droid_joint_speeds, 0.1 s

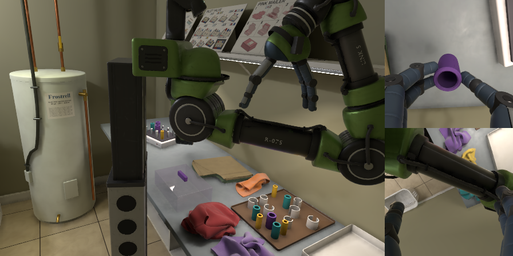R joints 29 79 128 20 115 -14, 233 -342 1480, 0 0 -100, 100 0 0, 126, tips 0 -75 146, 12 74 147, -12 74 147. L joints 77 31 89 -16 -84 -157, 193 815 1031, 0 0 -100, -22 97 0, 30, tips 0 23 145, 12 -23 146, -12 -24 146. Torso joints 674. Base. Camera -27 -843 1590, 14 94 -32, 99 -14 5

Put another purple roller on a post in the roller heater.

[-0.05, 0.05, 0.04, -0.04, -0.08, 0.00, 0.00, 0.000, 0.000, 0.000, 0.000, 0.000, 0.000, 0.000, 0.000, 0.000, 0.03, 0.02, -0.07, 0.03, 0.04, -0.01, 0.88, 0.000, 0.000, 0.000, 0.000, 0.000, 0.000, 0.000, 0.000, 0.000, 0.000, -0.029, 0.061, 0.00]
